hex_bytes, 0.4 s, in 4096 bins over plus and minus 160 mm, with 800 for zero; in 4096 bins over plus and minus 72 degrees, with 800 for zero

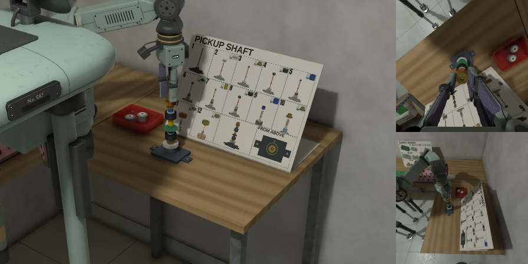R -64 762 1595, 0 100 0, -37 0 93, 24. Base. Camera 953, 1 48 88, 100 -1 0

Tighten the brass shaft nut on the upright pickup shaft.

800800800800800800AD3800800800
